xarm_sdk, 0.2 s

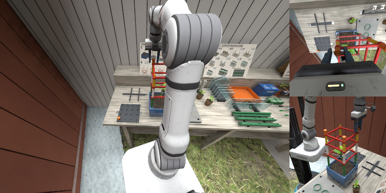R 544 -112 426, -1 0 -100, -32 -95 0, 38. Base. Head -18 48. Camera -1 126 735, 64 -21 -74, -31 -95 0
arm.set_servo_cartesian([544.0, -111.6, 426.4, -179.9, 0.4, -18.9])
arm.set_gripper_position(296)
base.move(0.0, 0.0, 0.0)
head.move(-17.9, 47.9)

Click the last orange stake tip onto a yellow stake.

arm.set_servo_cartesian([544.2, -111.6, 431.6, -179.9, 0.4, -18.9])
head.move(-17.8, 48.0)
